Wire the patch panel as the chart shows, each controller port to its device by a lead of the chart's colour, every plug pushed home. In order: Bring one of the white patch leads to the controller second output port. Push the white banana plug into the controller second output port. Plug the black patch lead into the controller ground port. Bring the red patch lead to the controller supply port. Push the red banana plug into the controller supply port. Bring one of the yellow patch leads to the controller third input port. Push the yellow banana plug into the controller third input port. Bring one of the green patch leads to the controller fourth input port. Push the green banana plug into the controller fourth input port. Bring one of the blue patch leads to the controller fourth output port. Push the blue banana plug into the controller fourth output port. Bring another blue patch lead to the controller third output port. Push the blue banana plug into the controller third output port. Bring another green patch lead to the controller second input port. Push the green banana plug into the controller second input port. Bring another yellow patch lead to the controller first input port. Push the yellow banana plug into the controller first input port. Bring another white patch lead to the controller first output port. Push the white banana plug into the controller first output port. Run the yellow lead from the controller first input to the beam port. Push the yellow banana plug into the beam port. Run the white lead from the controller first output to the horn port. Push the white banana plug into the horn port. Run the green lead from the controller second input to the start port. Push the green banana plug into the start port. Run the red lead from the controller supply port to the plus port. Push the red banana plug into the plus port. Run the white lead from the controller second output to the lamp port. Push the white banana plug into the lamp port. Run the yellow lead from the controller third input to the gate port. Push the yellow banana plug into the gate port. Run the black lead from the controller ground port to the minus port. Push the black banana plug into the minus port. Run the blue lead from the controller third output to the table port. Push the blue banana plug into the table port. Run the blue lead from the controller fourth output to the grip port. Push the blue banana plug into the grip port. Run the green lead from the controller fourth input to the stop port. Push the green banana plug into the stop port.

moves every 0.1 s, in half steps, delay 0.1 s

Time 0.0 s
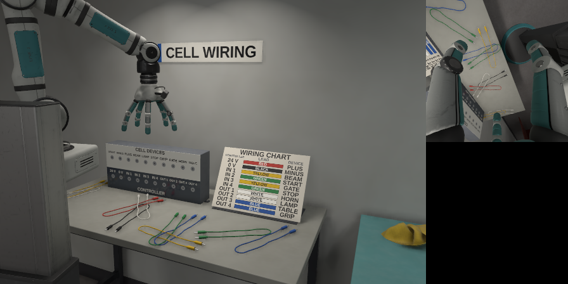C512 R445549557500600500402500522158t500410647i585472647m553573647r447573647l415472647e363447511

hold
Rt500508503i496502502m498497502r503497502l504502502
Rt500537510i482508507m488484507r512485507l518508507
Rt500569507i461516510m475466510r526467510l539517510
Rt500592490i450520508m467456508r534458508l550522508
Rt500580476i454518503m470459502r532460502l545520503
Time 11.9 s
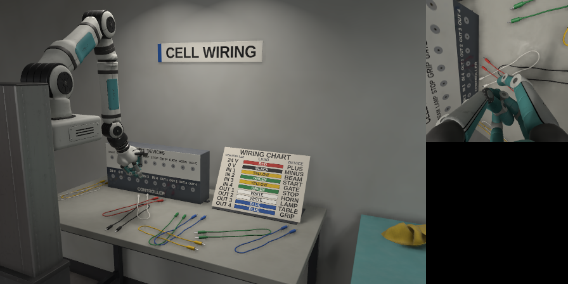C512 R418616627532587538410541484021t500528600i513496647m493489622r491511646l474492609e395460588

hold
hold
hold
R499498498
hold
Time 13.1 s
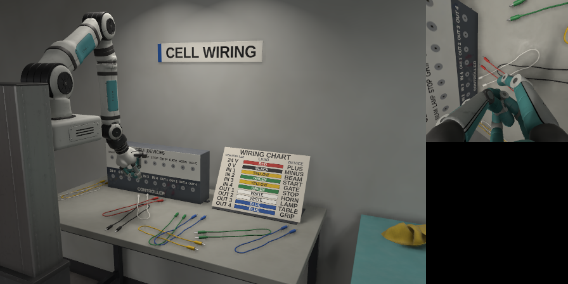C512 R417616627532587538410540484020t500528598i513496647m493490622r491511646l474492609e394461590

hold
R496508514
R489522533502498499500
R486532548505482496500
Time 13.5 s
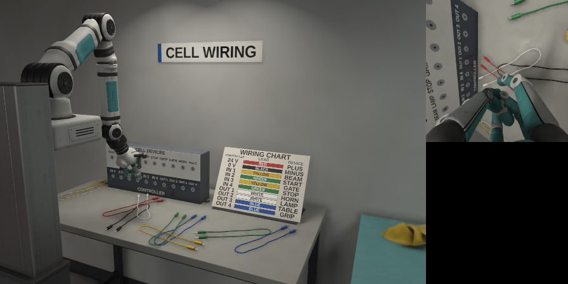C512 R416619630532586539410541484021t500528599i513496647m493490622r491511646l474492609e393464592

R485538555509464495500
R485538553513452494500
R487536548515448493500
R489534545517446495500
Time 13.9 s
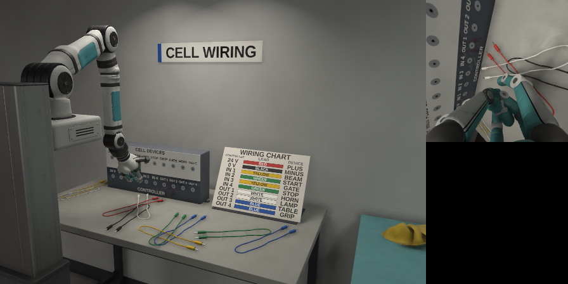C512 R413626641524582551419546463020t500528598i513496647m493490622r491511646l474492609e395472596

R489534545518444497500
R489536547516444499500
R490538549517446501500
R491548545515454502500
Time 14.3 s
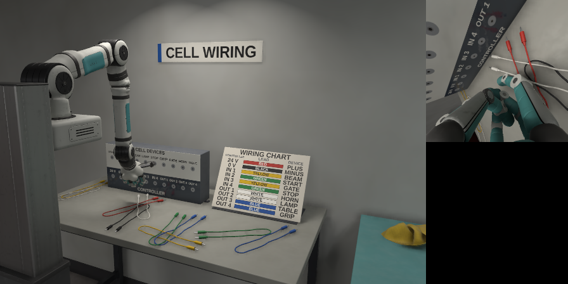C512 R410634653502575566440554440020t500528599i513496647m493490622r491511646l474492609e403484598

R490556536511464503500
R494554521507480502500
R500542506
R501522498
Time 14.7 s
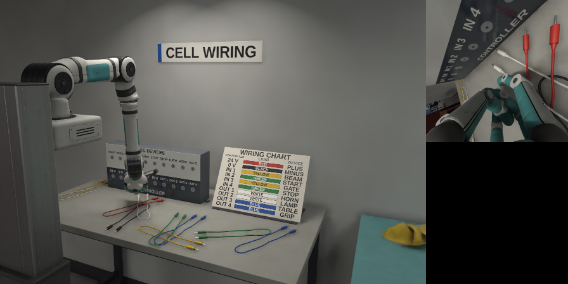C512 R407646660486571569453557433021t500528599i513496647m493489622r491511646l474492609e409500600

R501506496
hold
hold
hold
R502510508
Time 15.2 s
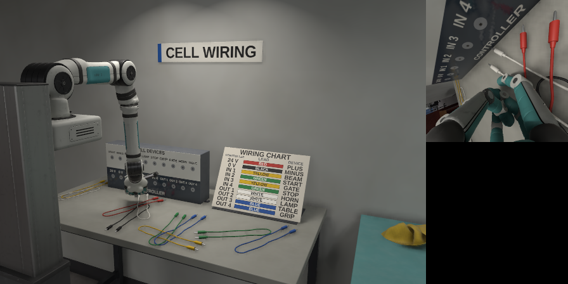C512 R407648660486570570453557433021t500528599i513496647m493490622r491511646l474492609e410503600

R503524518
R503536524500502500500
R503542524
R502532514500502500500
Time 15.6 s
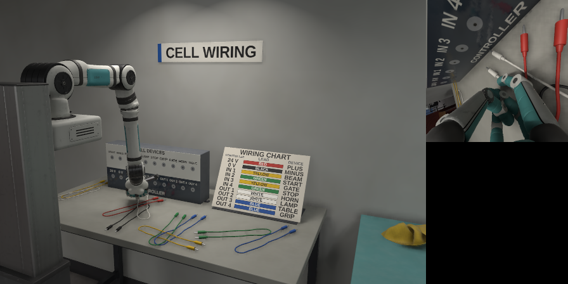C512 R408654664487570570453557433021t500528599i513496647m493489622r491511646l474492609e409512600

R501518504
Ri503501501r501502501
Ri506502503r502505502
Ri509504504r503509503
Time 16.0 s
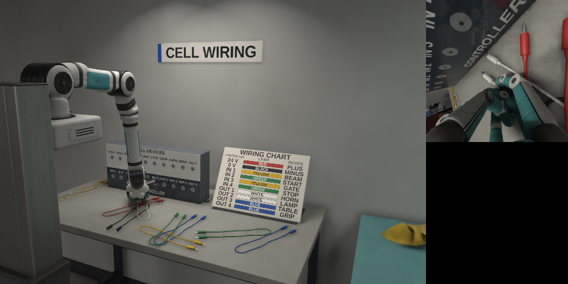C512 R408657666487570570452557433020t500528598i510494645m493490622r490508645l474492609e408514601

Ri512505505r504512504
Ri514506505r504513504
Ri516506505r503513504
hold
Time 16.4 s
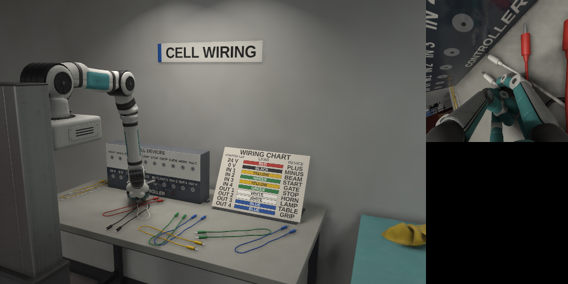C512 R408657666487570570452558434020t500528599i512496646m493489622r492510646l474492609e408513601

hold
hold
Ri490502496r505493497
Ri487503492r507489492
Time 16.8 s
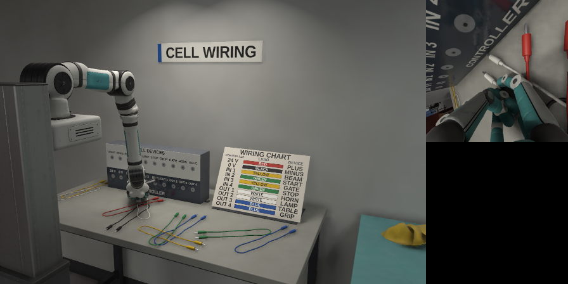C512 R408656666487570570452558434020t500529598i512497646m493490622r493511646l474492609e408513601

hold
Ri494502496r504495496
Ri493504495r507494494
Ri493504495
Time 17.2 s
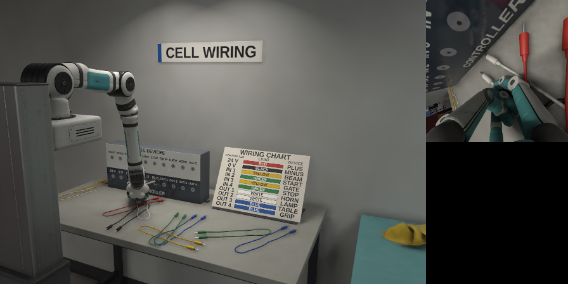C512 R408658666487571569452557433017t500528599i505496643m493489622r494504643l474492609e408514601

hold
hold
hold
hold
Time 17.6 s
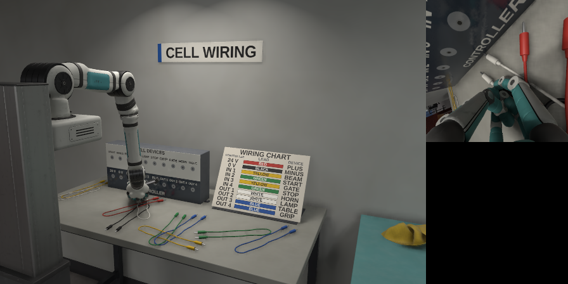C512 R408658666487571569452557433016t500528598i505496643m493489622r494504643l474492609e408514601

hold
R501480498
R501456498
R503428495504500501500
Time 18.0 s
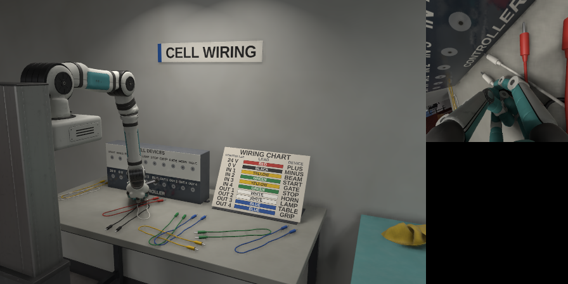C512 R408655666487571569452557433016t500528599i505496643m493489622r494504643l474492609e408510601

R503406489509500501500
R503388482513502502500
R501378477516504504500
R503372476518502503500
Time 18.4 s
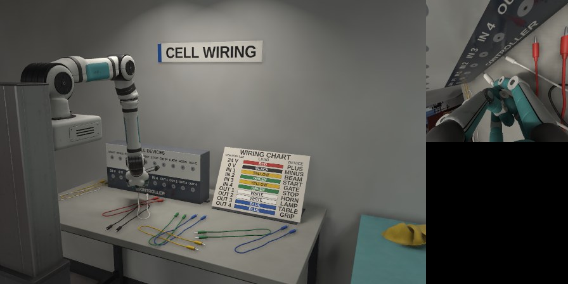C512 R409637664488567573451560437016t500528598i505496643m493489622r494504643l474492609e409495599

R503372476520502504500
R503372474522504504500
R503372474524504503500
R505372475524504503500
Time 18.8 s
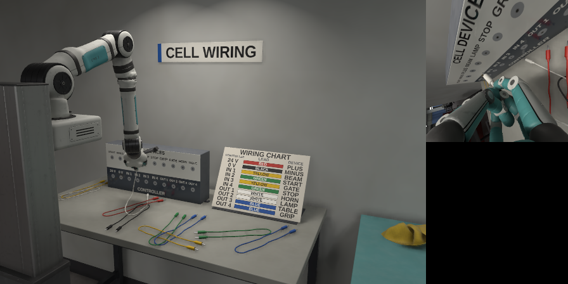C512 R409609659488556582449568447016t500529598i505496643m493490622r494504643l474492609e409474592

R503374476525504505500
R503372474522502504500
R503372476522502504500
R502372479522504504500
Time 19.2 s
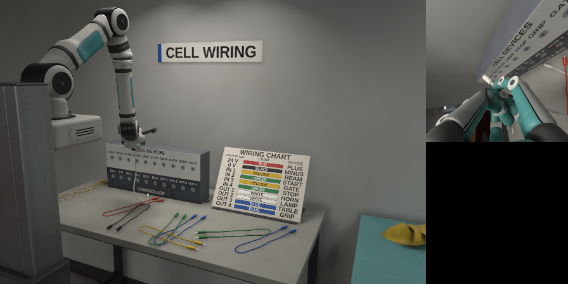C512 R410582655490541591446574460016t500528599i505496643m493489622r494504643l474492609e408456581

R502374480520504502500
R502380485515502502500
R501394489511500501500
R501418496506500500500
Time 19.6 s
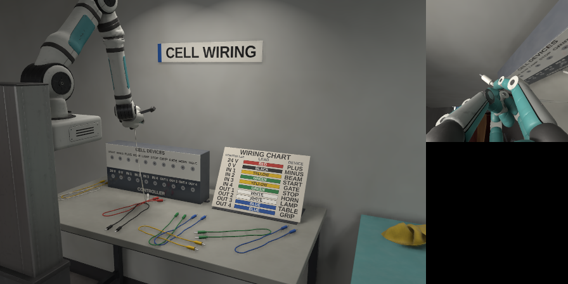C512 R410555651492528596443578472016t500529598i505496643m493490622r494504643l474492609e401439565

R501438498
R501438498
R501432498
R501432496
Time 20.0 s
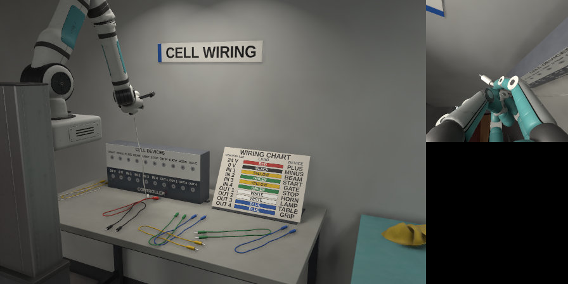C512 R410539651492526596443578474016t500528599i505496643m493489622r494504643l474492609e395430552

R501434496
R501434498
R501432498
R501432498
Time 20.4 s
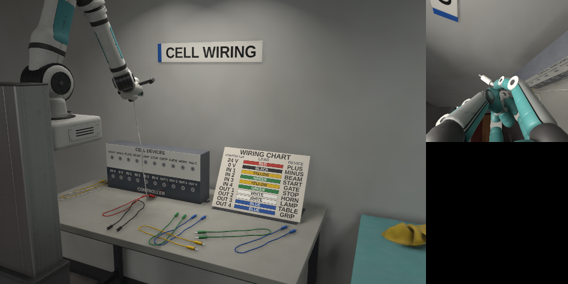C512 R410525651492526596443578474016t500529598i505496643m493490622r494504643l474492609e387425539

R501430498
R501426498
R501428496
R501454496
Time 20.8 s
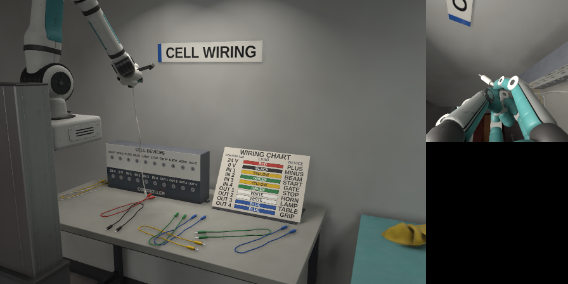C512 R410510651492526596443578474016t500528599i505496643m493489622r494504643l474492609e380422526

R501482498
hold
hold
hold
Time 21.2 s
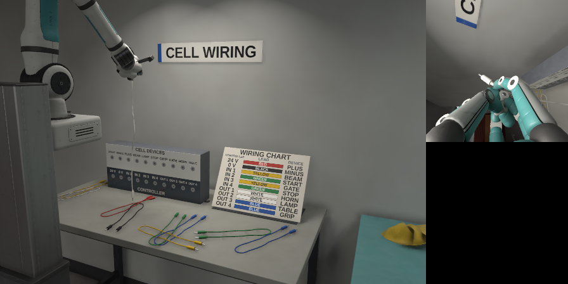C512 R410504650492526596443578474016t500529598i505496643m493490622r494504643l474492609e378422522

hold
hold
hold
hold
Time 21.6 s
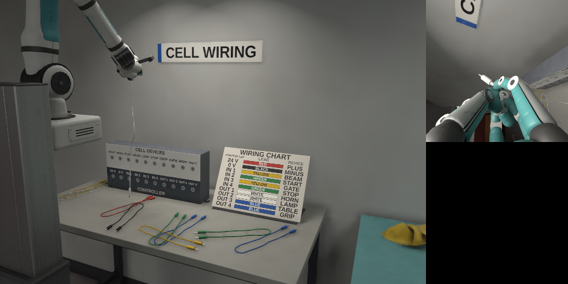C512 R410504650492526596443578474016t500529598i505496643m493489622r494504643l474492609e378422522

hold
hold
hold
hold
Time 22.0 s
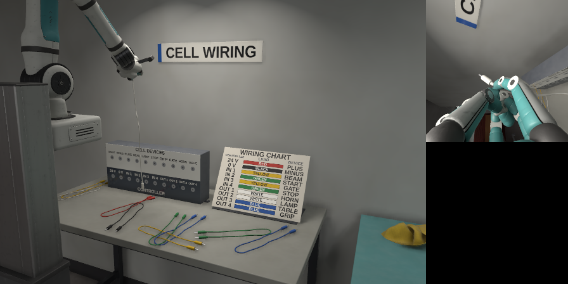C512 R410504650492526596443578474016t500529598i505496643m493489622r494504643l474492609e378422522

hold
hold
hold
hold
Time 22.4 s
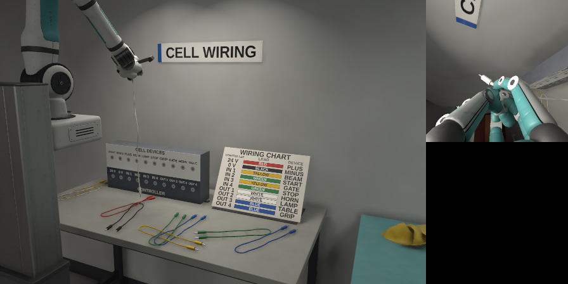C512 R410504650492526596443578474016t500529598i505496643m493489622r494504643l474492609e378422522

hold
hold
hold
hold
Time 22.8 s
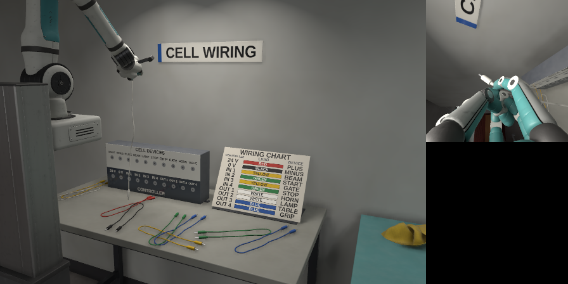C512 R410504650492526596443578474016t500528599i505496643m493489622r494504643l474492609e378422522

hold
hold
hold
hold
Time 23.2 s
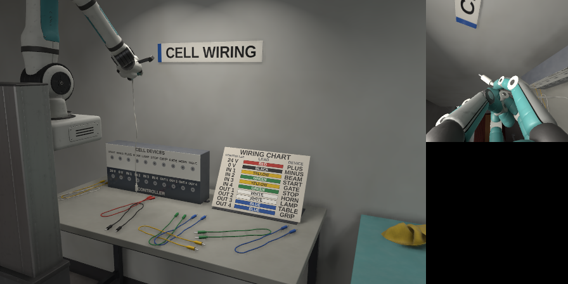C512 R410504650492526596443578474016t500529598i505496643m493489622r494504643l474492609e378422522

hold
hold
hold
hold
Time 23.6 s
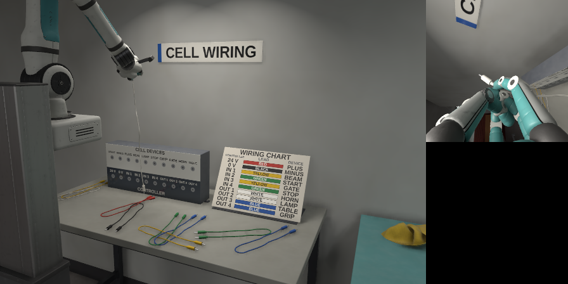C512 R410504650492526596443578474016t500528599i505496643m493489622r494504643l474492609e378422522

hold
hold
hold
hold
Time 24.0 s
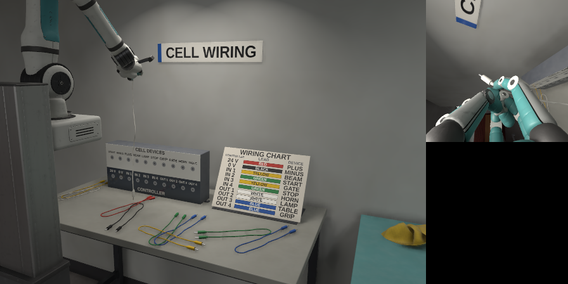C512 R410504650492526596443578474016t500529598i505496643m493489622r494504643l474492609e378422522

hold
hold
hold
hold
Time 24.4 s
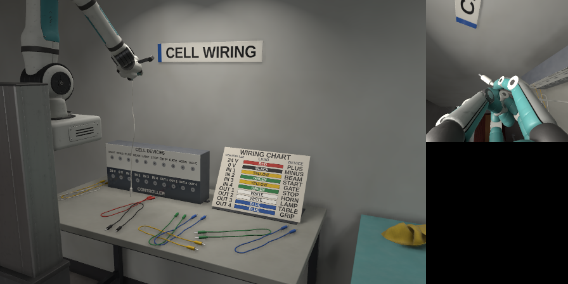C512 R410504650492526596443578474016t500528599i505496643m493489622r494504643l474492609e378422522

hold
hold
hold
hold
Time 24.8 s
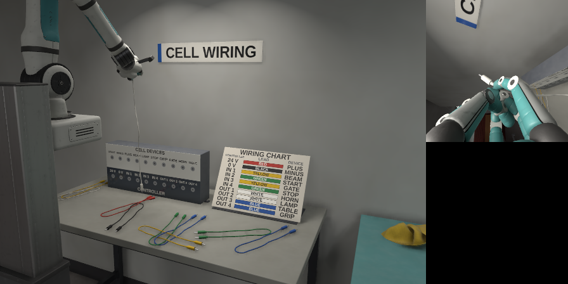C512 R410504650492526596443578474016t500529598i505496643m493489622r494504643l474492609e378422522

hold
hold
hold
hold
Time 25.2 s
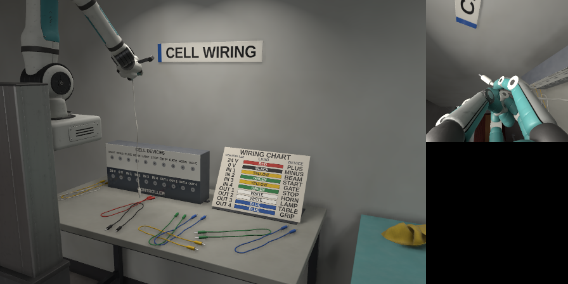C512 R410504650492526596443578474016t500529598i505496643m493489622r494504643l474492609e378422522

hold
hold
hold
hold
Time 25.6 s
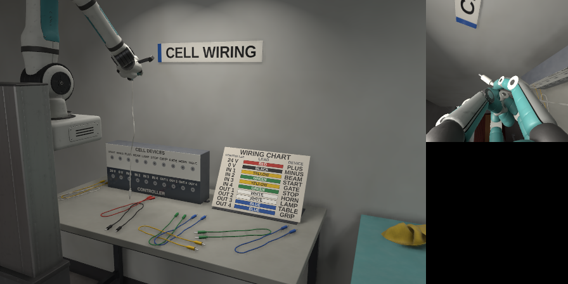C512 R410504650492526596443578474016t500529598i505496643m493489622r494504643l474492609e378422522

hold
hold
hold
hold
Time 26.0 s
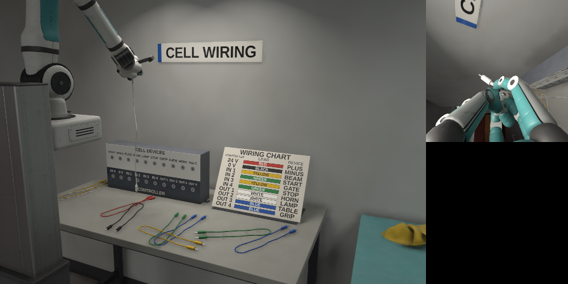C512 R410504650492526596443578474016t500529598i505496643m493489622r494504643l474492609e378422522

hold
hold
hold
hold
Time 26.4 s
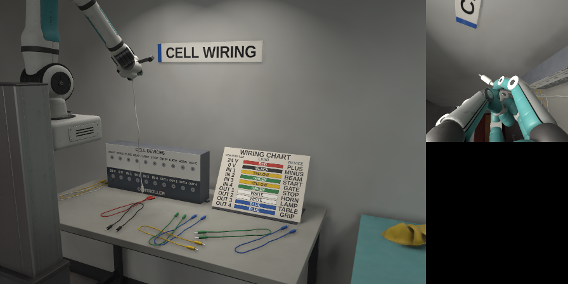C512 R410504650492526596443578474016t500528599i505496643m493489622r494504643l474492609e378422522

hold
hold
hold
hold
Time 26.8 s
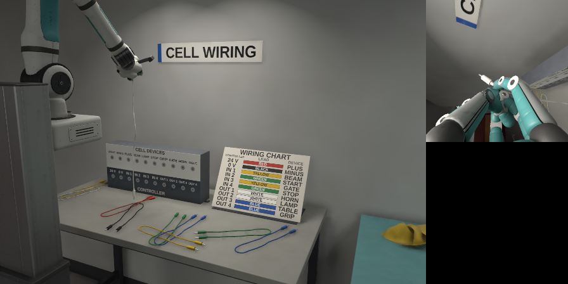C512 R410504650492526596443578474016t500529598i505496643m493489622r494504643l474492609e378422522

hold
R524500484494500500500
R549500470490500501500
R560500463487500500500
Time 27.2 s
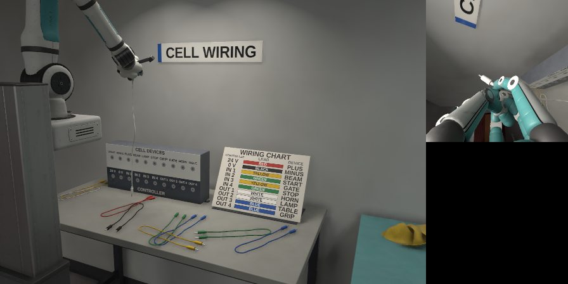C512 R412504650492528596444578473016t500528599i505496643m493489622r494504643l474492609e378422522

R558500465485500498500
R558500465485500498500
R560502465485500500500
R569502460483502499500
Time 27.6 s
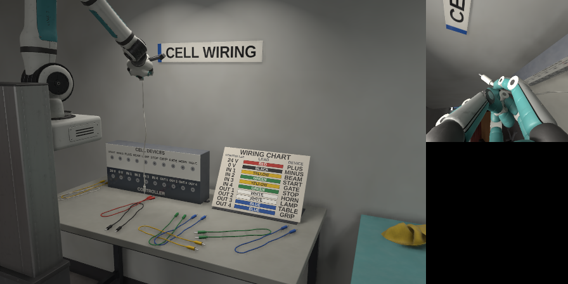C512 R424505642492537592444575465016t500529598i505496643m493489622r494504643l474492609e378422520

R582502452480502498500
R596502444476500497500
R608504438474500497500
R614504436472500498500
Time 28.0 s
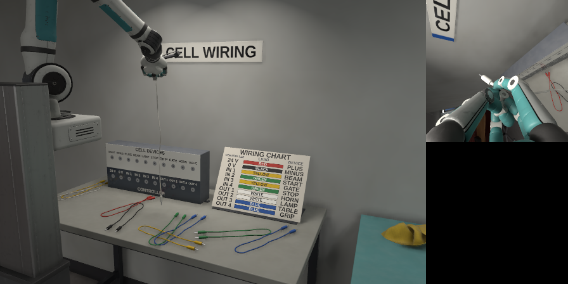C512 R445506630493553585445569453016t500529599i505496643m493489622r494504643l474492609e382422523

R614504436472500498500
R614504436472500496500
R610504437472500496500
R599504442474502497500
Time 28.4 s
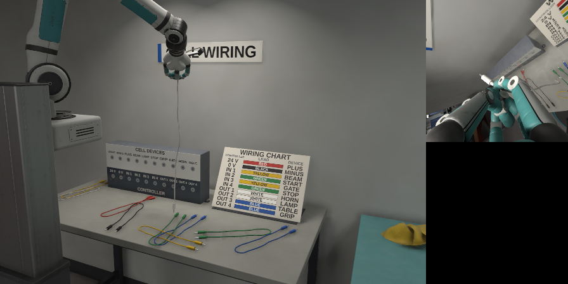C512 R470508616493569572446558439016t500529598i505496643m493489622r494504643l474492609e393424527

R587504450479502498500
R571502459482500497500
R560502465485500498500
R553502469485500498500
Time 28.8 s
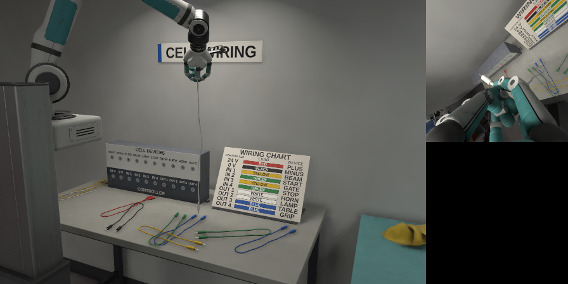C512 R486509606494578562446550432016t500529598i505496643m493489622r494504643l474492609e401426529

R553502469485500498500
R553500469487500498500
R549506468487500498500
R527528479493504498500
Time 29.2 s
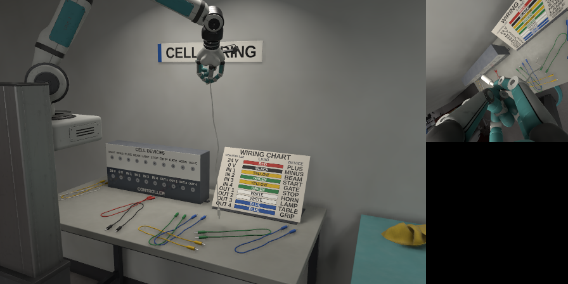C512 R498510599495585553447543427016t500529598i505496643m493489622r494504643l474492609e410429531

R500556492500506500500
R465578494504508499500
R439588492506510498500
R417586490506512498500
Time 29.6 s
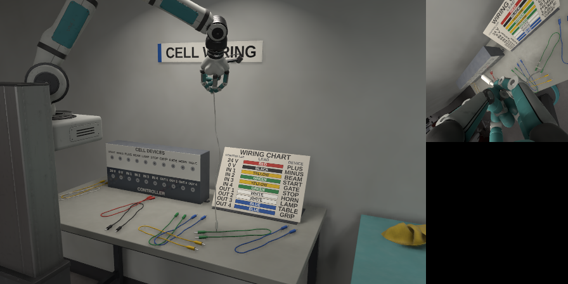C512 R500521597497586552444541428016t500529598i505496643m493489622r494504643l474492609e412431531

R409584490506512500500
R405580491506512500500
R405580496504512501500
R404580502504510501500
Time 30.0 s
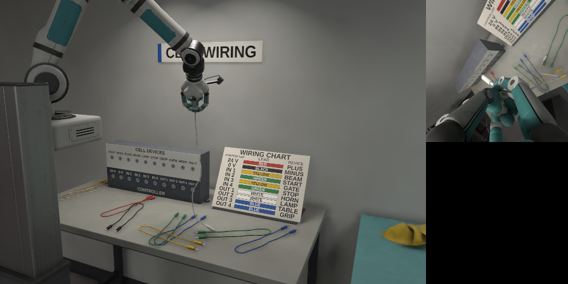C512 R479542595503583556437545437016t500529598i505496643m493489622r494504643l474492609e403427530

R409582509506510498500
R419576516506510498500t500499502
R429572520504510501500
R436568524504510501500
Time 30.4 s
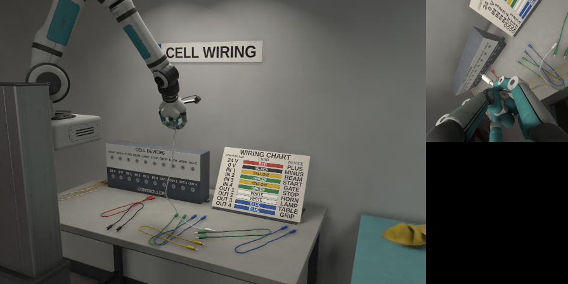C512 R462558597507581559434548442016t500529598i505496643m493489622r494504643l474492609e402427532

R443564526504508499500
R446562527504508499500
R451566532506508500500t500500502
R457572536506510498500
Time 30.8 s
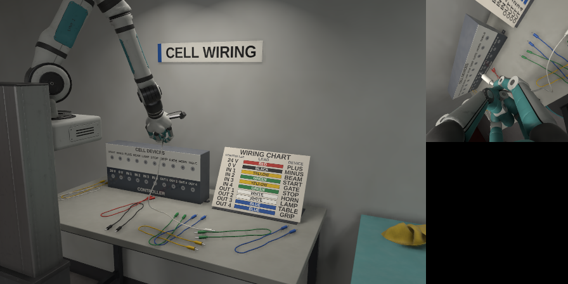C512 R449573603511579560430549448016t500528598i505496643m493489622r494504643l474492609e407431541

R464578538506510498500
R468588545506510498500
R473598554506512498500
R481602560506512498500t500499502
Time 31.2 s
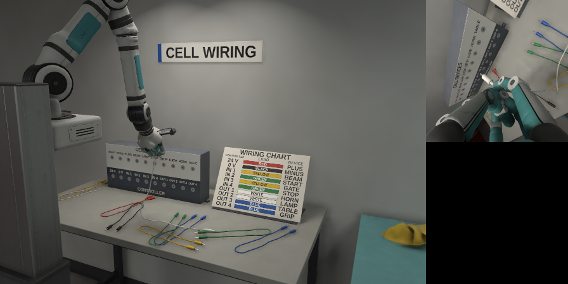C512 R441590613516577562427551455016t500529598i505496643m493489622r494504643l474492609e416442559

R490604562508512498500
R496602562508512498500
R500600563506512498500
R504598568505512496500
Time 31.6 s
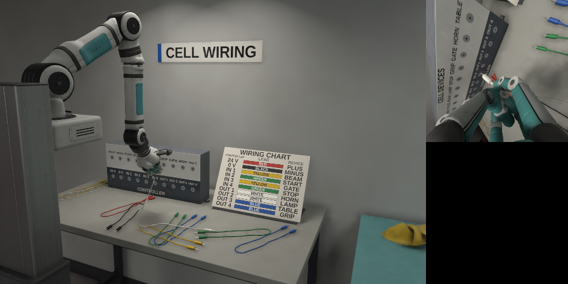C512 R438613626522574563424554464016t500529598i505496643m493489622r494504643l474492609e420465580

R509594570507512496500
R517584568506510498500
R521568563504506499500
R522548550502504499500
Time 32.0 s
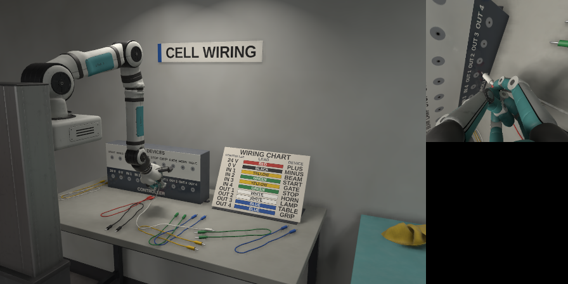C512 R441636643529571564422557472016t500528598i505496643m493489622r494504643l474492609e418492594

R517530535
R510512518
hold
hold
